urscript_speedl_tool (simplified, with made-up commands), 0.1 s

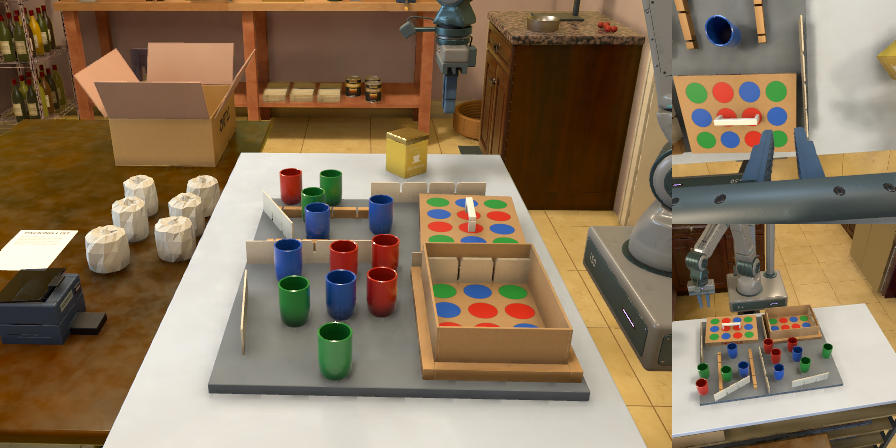R 220 386 1348, 0 100 0, 3 0 100, 21. Base. Camera 632, 0 43 90, 100 0 0

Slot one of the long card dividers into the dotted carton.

speedl(in_tool([0.055, 0.090, 0.204, 0.01, -0.01, -0.03]), a=5)
rq_move(236)
set_base([0.000, 0.000, 0.00])
